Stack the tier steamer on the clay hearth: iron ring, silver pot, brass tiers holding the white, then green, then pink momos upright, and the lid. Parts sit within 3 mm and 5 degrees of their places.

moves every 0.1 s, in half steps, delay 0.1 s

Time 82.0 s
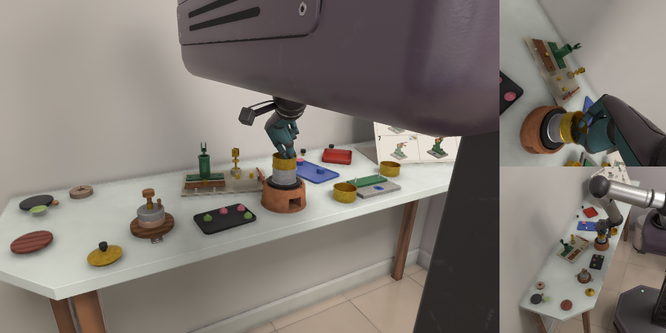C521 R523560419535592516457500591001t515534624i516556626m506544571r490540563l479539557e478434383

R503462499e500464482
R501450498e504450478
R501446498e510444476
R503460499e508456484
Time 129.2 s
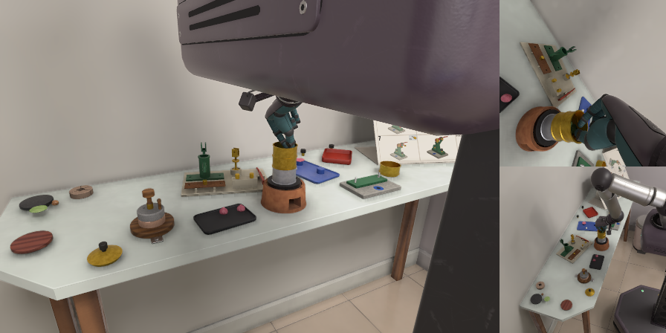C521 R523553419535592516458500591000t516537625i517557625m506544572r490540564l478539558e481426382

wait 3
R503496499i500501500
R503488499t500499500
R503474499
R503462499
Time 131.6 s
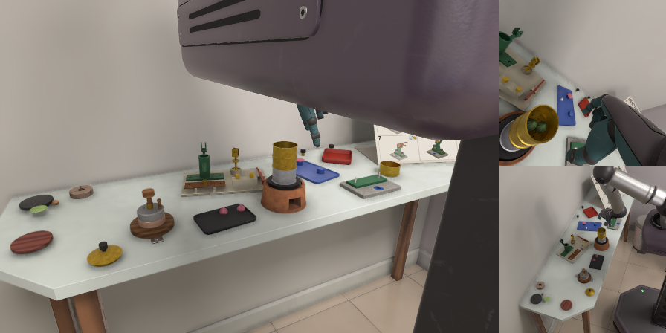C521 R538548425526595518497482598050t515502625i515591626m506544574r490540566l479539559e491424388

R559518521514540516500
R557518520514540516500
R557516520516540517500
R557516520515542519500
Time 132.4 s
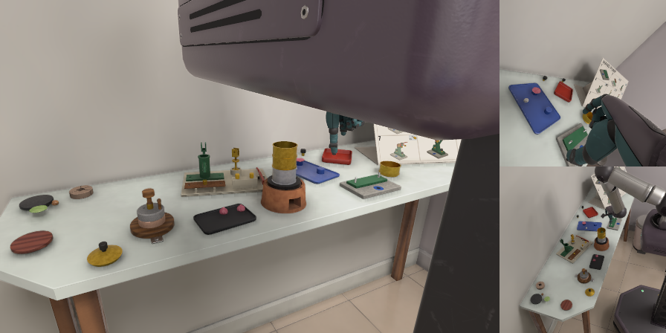C521 R557554433515596525549471582050t515502625i515591626m506544574r490540566l479539559e506432399

R557518520514542516500
R557518520513542518500
R557516520515542519500
R555518519515540519500
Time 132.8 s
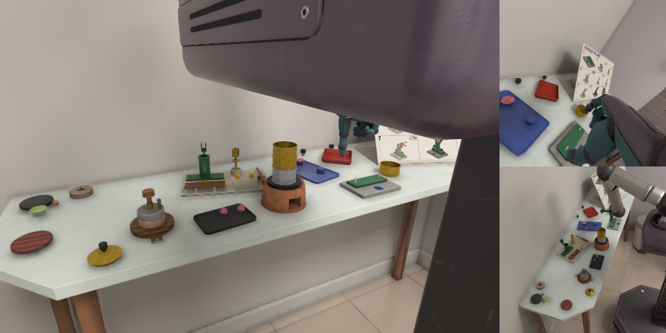C521 R567557437512595530570470565050t515502625i515591626m506544574r490540566l479539559e513435402

R555518519516540517500
R555518521516540517500
R555518519514542516500
R555518519513542518500
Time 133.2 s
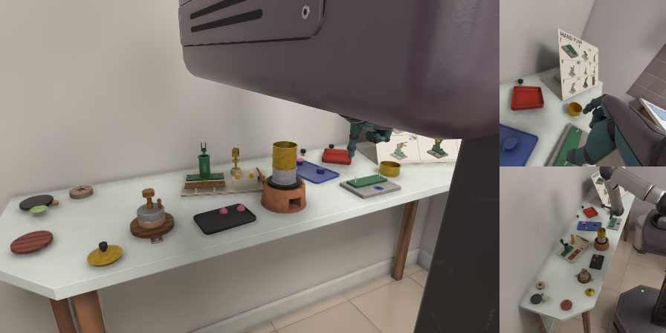C521 R577561441510593536587474543050t515502625i515591626m506544574r490540566l479539559e521438405

R555516521515542519500
R555516521515542519500
R555518519516542517500
R555518519514540516500
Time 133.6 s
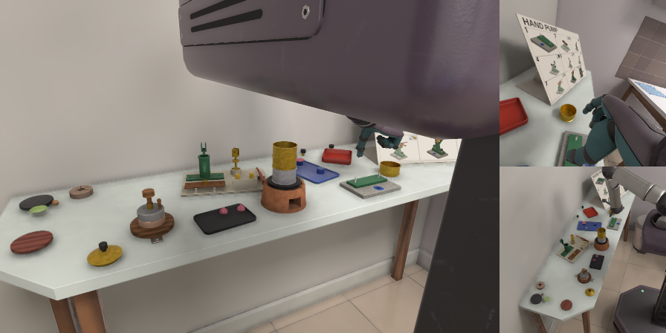C521 R586564445510590541597482517050t515502625i515591626m506544574r490540566l479539559e527441406

R555518519513540518500e526524506
R553516520515540519500e529522505
R547516517514538516500
R541512516512532513500
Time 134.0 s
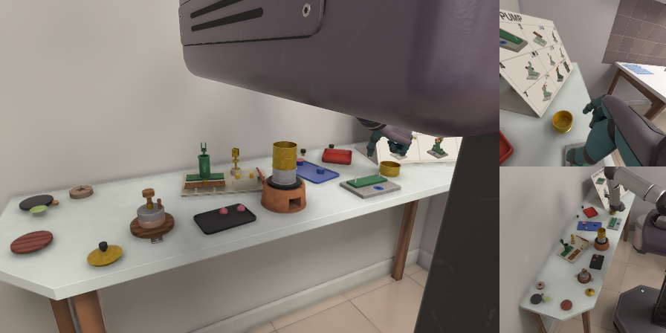C521 R596567449511588546599492492050t515502625i515591626m506544574r490540566l479539559e533445407

R531510509508524511500
R521506506505516507500
R513502502504510504500
hold
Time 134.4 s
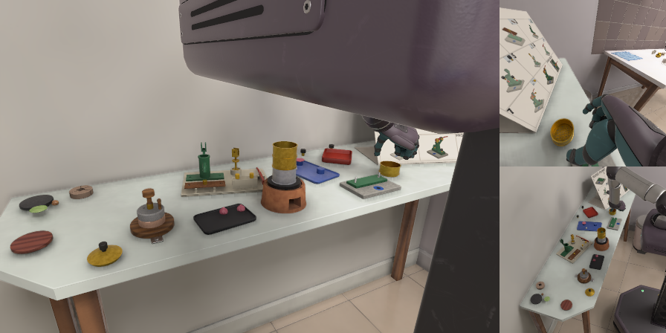C521 R602569452513586550597499475050t515502625i515591626m506544574r490540566l479539559e538447408

hold
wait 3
R499498497
R497498496
hold
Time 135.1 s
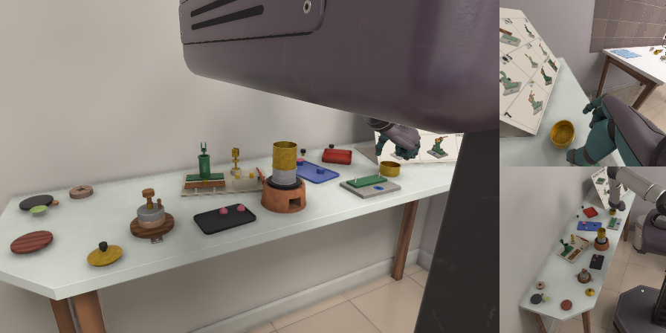C521 R602569452513585550596501473050t515502625i515591626m506544574r490540566l479539559e539447408

hold
hold
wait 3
R506516514
R511536532
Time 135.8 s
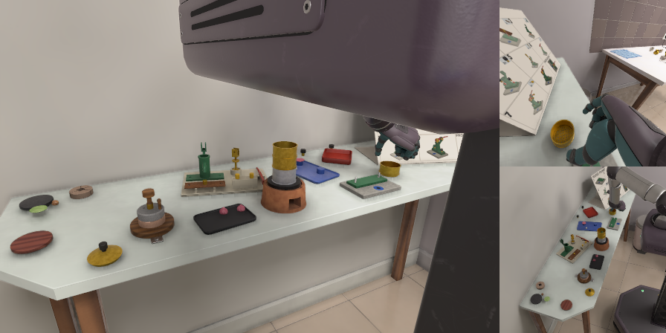C521 R602570452513585550596501473050t515502625i515591626m506544574r490540566l479539559e538447408

R515554546
R514558547
R511550537500500500500
R506536523
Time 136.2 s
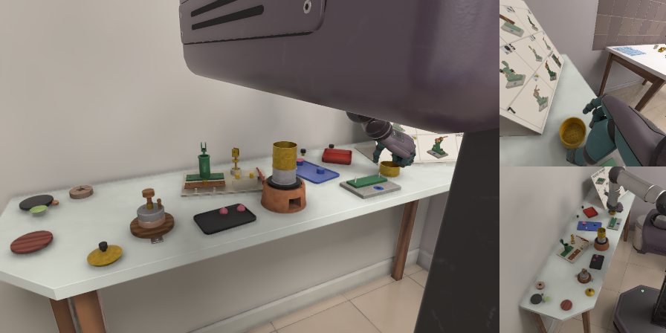C521 R605578460513586550596501473050t515502625i515591626m506544574r490540566l479539559e543456408

R504520511
hold
hold
hold
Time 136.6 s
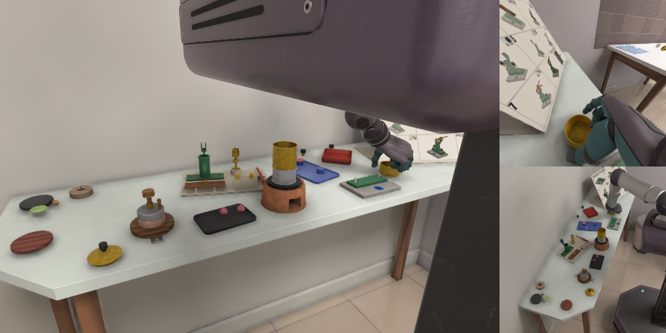C521 R605582462513586550596500473050t515502625i515591626m506544574r490540566l479539559e546462408

hold
Rt500503500i500496500
hold
Rt500504500i500496500
Rt500503500i500496500
Rt500503500i500496500
Rt500503500i500496500
Rt500503500i500496500
Rt500503500i500496500
Rt500503500i500496500
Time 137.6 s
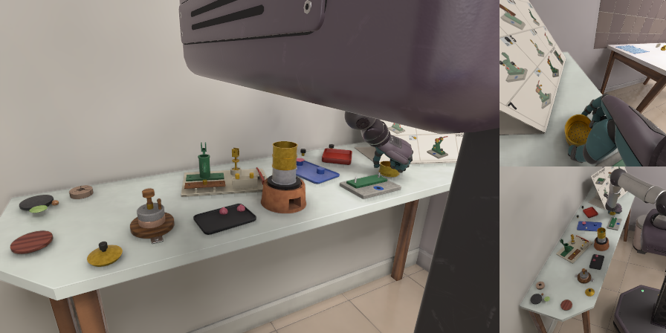C521 R605582462513586550596500473038t515509625i515581626m506544574r490540566l479539559e546462408

Rt500499500i500499500
Rt500504500i500495500m500500499l500500499
Rt500509499i500491499m500500497r500500497l500500497
Rt501513499i501488498
Rm500500497r500500497l501500497
Rt500514499i501487499m500500497r500500497l501501498
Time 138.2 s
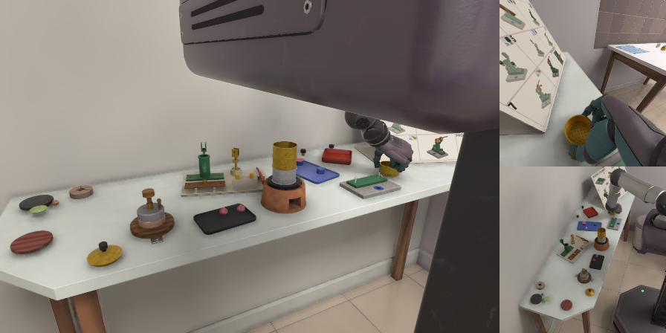C521 R605582462513586550596500473036t515510624i515579625m506544571r490540563l479539557e546462408

Rm500500497l501501498
Rm500500497r500500497l500500498
Ri501487498m500500497l500500498
Rt501514499m500500497r500501497l500500498
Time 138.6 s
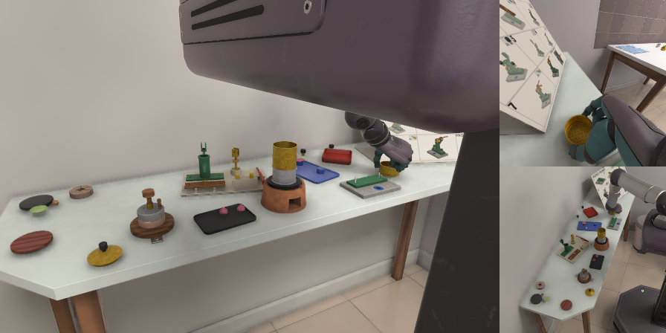C521 R605582462513586550596500473036t515511624i515579626m506544567r491540560l479540554e546462408

hold
R499494497m500501497l500501498
R499476497500496500500r499501498
R497452496500490500500
R494422495501478498500
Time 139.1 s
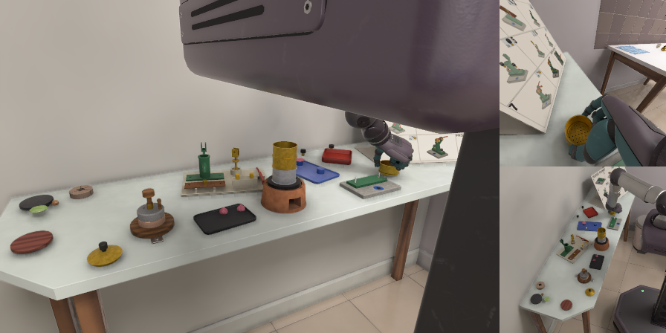C521 R605581462513586550597500474036t515510625i515579625m506545563r490542556l479541551e546461408

R490400488501468498500
R487384482500462500500
R482380478499462502500
R480384477499460502500
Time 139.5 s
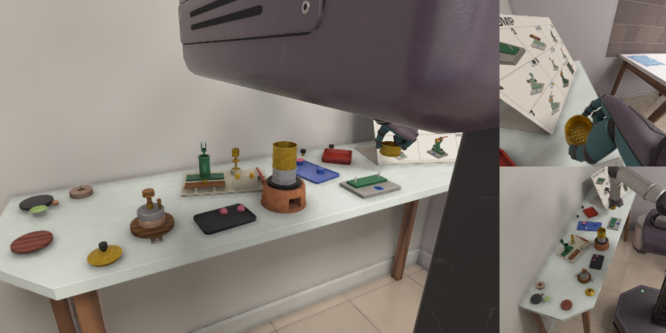C521 R603563461504585552600500493036t515510625i515578625m506545563r490542556l478541551e540447407

R475394474500456500500
R465408471500454500500
R453422463500452500500
R442440455500452500500
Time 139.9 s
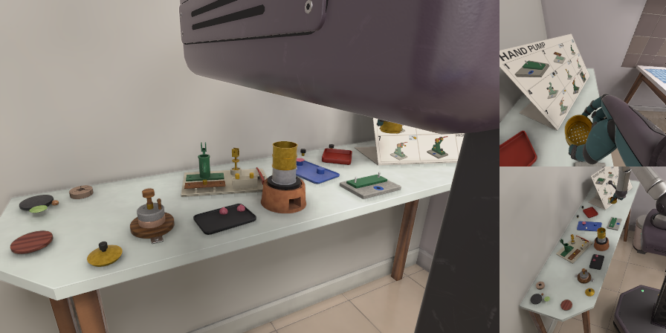C521 R598546456491586551598500518036t515510625i515578625m506545563r490542556l478541551e551424399

R432456448500452500500
R422474441502454501500
R414486435502454501500
R407494431502454501500
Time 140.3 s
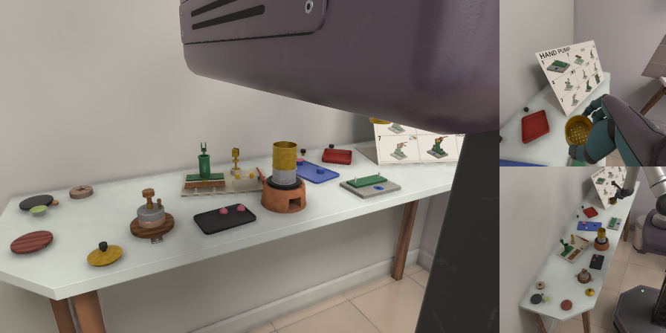C521 R586539447478586546590500544036t515510625i515578625m506545563r490542556l478541551e561412389

R406496428500452500500
R406498428499452502500
R406500428499454502500
R406500428501454503500
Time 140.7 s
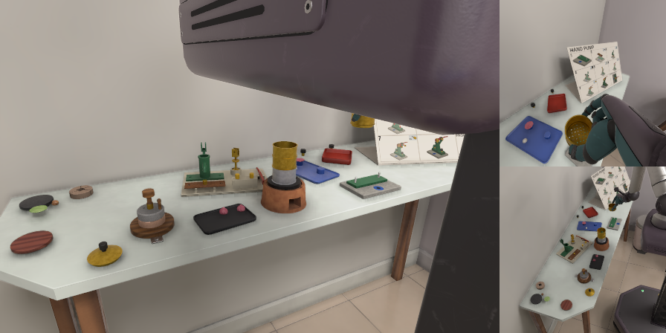C521 R569539435466586538574500567036t515510625i515578625m506545563r490542556l478541551e567409384

R406500428502454501500
R406498428502454501500
R407498431500454500500
R417498438500460500500
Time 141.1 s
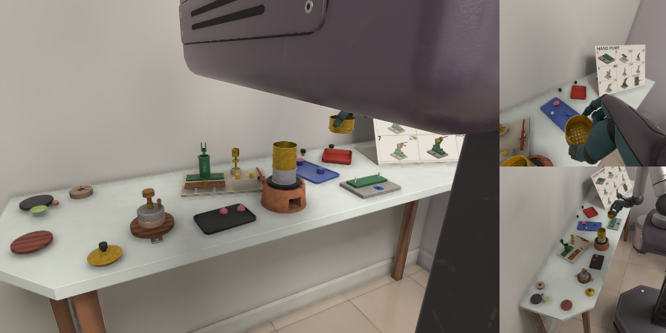C521 R553539422456586528553500584036t515510625i515578625m506545563r490542556l478541551e569409382

R430500447499466502500
R449500459499474502500
R465500471499482502500
R481498484
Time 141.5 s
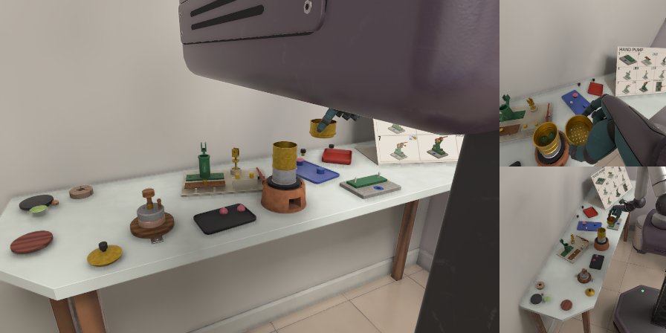C521 R541539414452586519536500593036t515510625i515578625m506545563r490542556l478541551e568409383

R491498491500496500500
R497498496
hold
hold
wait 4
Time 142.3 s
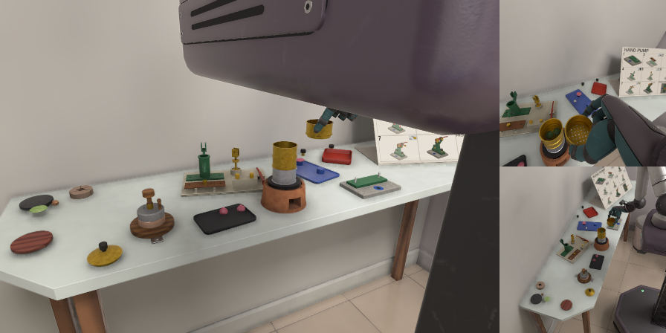C521 R539538412451586517533500594036t515510625i515578625m506545563r490542556l478541551e568409383

R480504504t500514499r500501500l500501500
R458508513
R433514522
R420518525
R423520524
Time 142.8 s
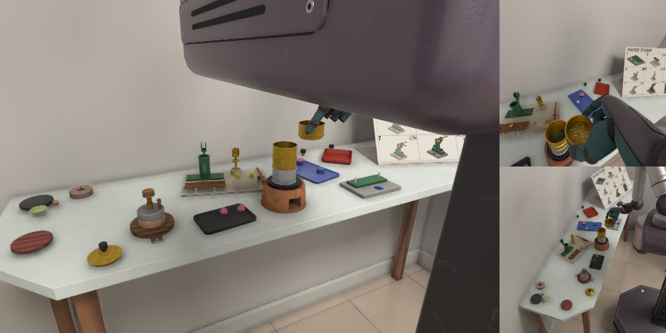C521 R534540414451586517533500594036t515510625i515578625m506545563r490543556l478542551e564411387

R439518519
R463518511
R485518504
R498516499502500501500
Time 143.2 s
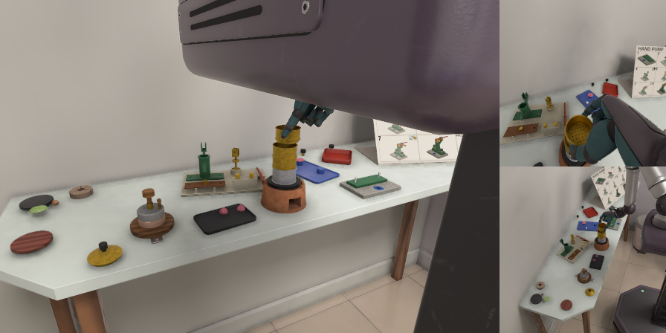C521 R522543418451586517533500594036t515510625i515578625m506545563r490543556l478542551e556415393

R501514498
R501512498
R501510498
hold
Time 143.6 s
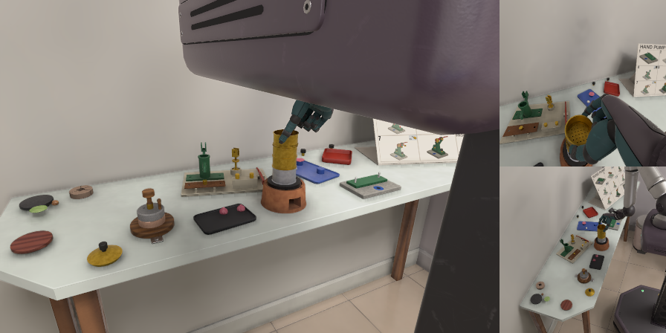C521 R522546418451585518533500594036t515510625i515578625m506545563r490543556l478542551e556419395

hold
hold
Rt500507500i501494500
R499498497t499500500i500500501
Rt500498500i500502500
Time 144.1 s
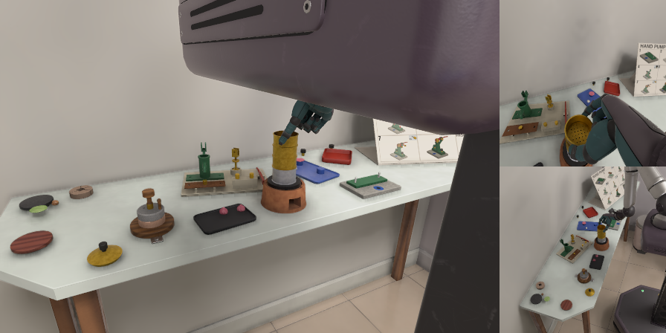C521 R522547418451585517533500594037t515510625i515579626m506545563r490543556l478542551e556419395

R499496497t500496500i500503500
R499492497t500491500i500511499m500499503r500499502l500499501
R501486498t500493500m500499507r500499504l500500503
R504464497t500498500m500498507l500499503
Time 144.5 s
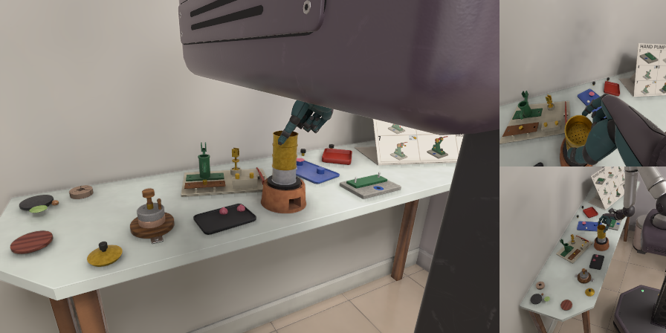C521 R522546418451585517533500594048t515503625i515587626m506544565r490542557l478541552e556419395

R509444496i500501500m500500506r500499506l501498506
R529438487m500500504
R548448479m500501503r500499505l500500503
R545468482m500500502r500500502l500500502
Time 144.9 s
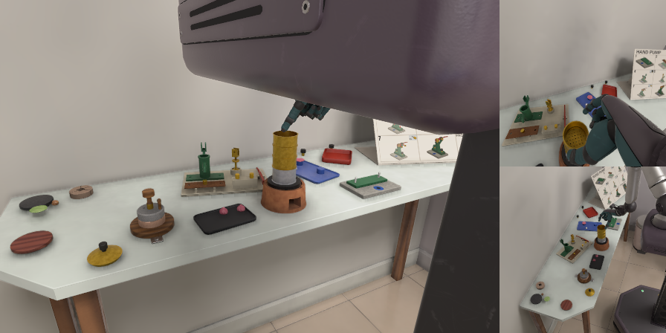C521 R524538417451585518533500594049t515503625i515590625m506543572r490541564l479539558e557411389

R526484488r500500502
hold
hold
hold
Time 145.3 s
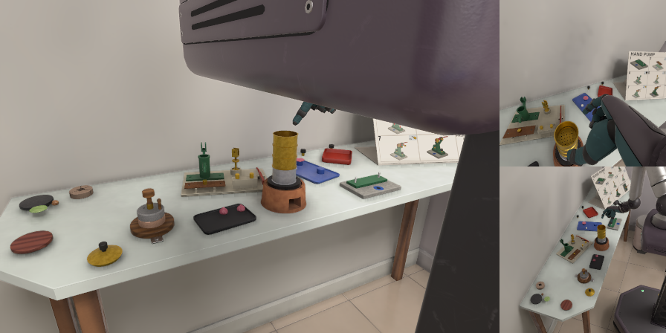C521 R529535416451585518533500594049t515503625i515590625m506543574r490540566l478539559e560406384

R477500488t500510500i500488500
R448500479500502500500
R414498466t500510500i500488500
R396498457501504498500t500509500i500488500
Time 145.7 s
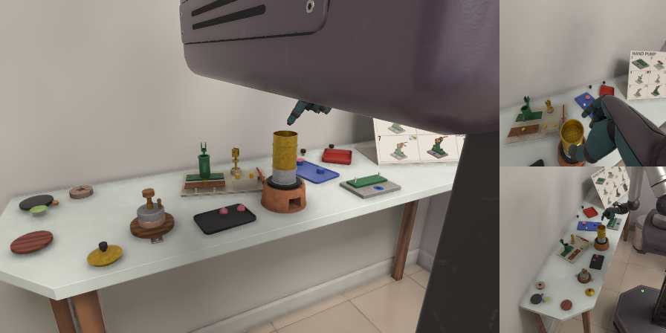C521 R524535414451585518534500594035t515512625i515579625m506543574r490540566l478539559e558406386

R384502451501504498500t500509500i500488500
R385510449501506498500t500509500i500492500
R394534452501506498500t500510500i500494500
R411562460501506498500t500502499i500496499r500500499
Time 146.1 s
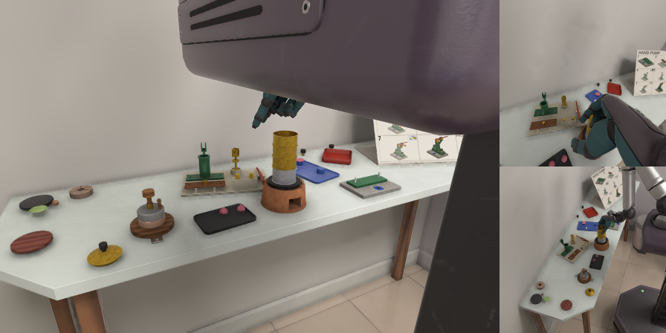C521 R504536406452586519536499593018t515522625i515567626m506543574r490540566l478539559e542410392

R435592470499504497500t500506498i501490498m500500498r500500498l501500499
R458610481501504498500t500502500i500498500m500500501r500499500l501500500
R476622486501504498500t500506499i500496499m500500499r500500499l500500499
R485624490501504498500t500502501i499504501m500500501r500500501l500500501
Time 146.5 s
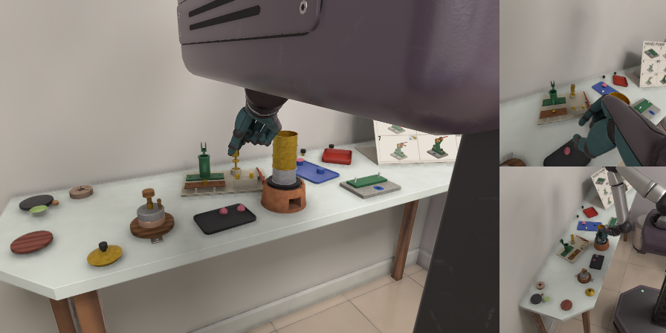C521 R493551402454586521539499592009t515528624i516561625m506543574r490540566l479539559e527430403

R490610493501504498500t500502500i500499500
R492592494501504498500t500499501i500503501
R496568496i500502500
R497548496
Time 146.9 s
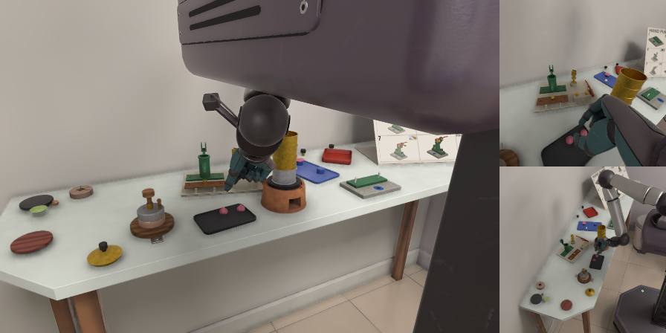C521 R491570401455587522541498591008t515530624i516562625m507543574r490540566l479539560e520453407

R499526497
R501510498
hold
hold
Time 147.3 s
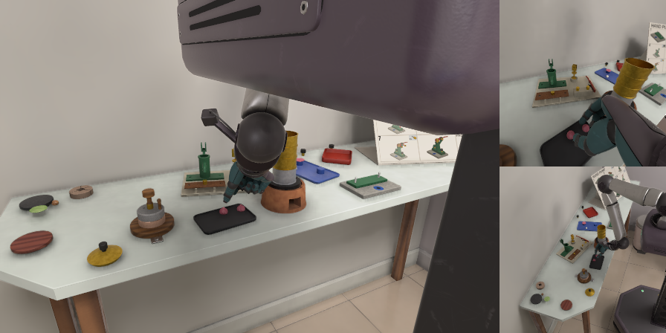C521 R491575400455587522541498591009t515529625i516564625m506543574r490540566l479539560e519459408

hold
hold
hold
R502498501
hold
hold
R503500499
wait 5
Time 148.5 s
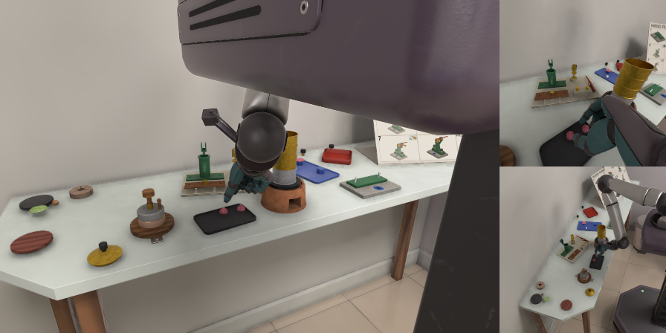C521 R491575401455587522541498591009t515529625i516564625m506543574r490540566l479539560e519459408

R492512503
R481526506
R476534508
R479534505
R486530502
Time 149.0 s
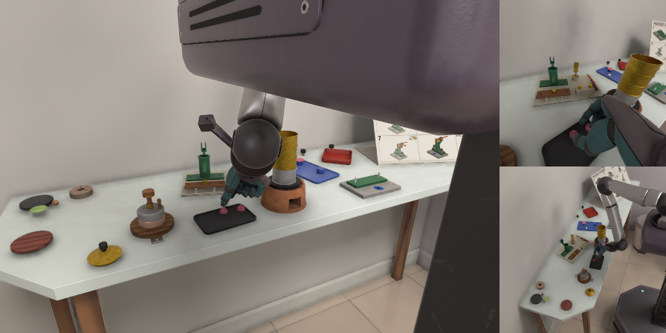C521 R488578402456587523541498591009t515529625i516564625m506543574r490540566l479539560e518462407

R492524503
R497514501
R500506500
hold
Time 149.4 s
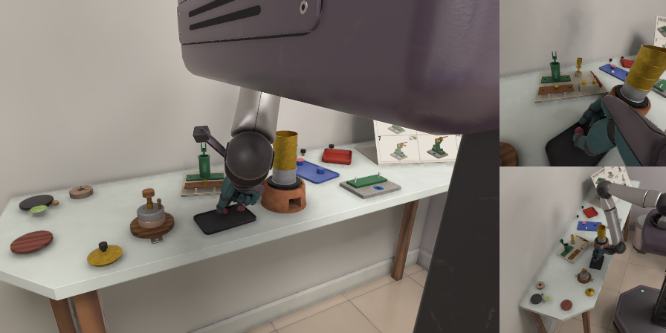C521 R486583402456587522541498591009t515529625i516564625m506543574r490540566l479539560e516466407

hold
Rt500507500i500497501
hold
Rt500506500i500495500
Rt500506500i501493500
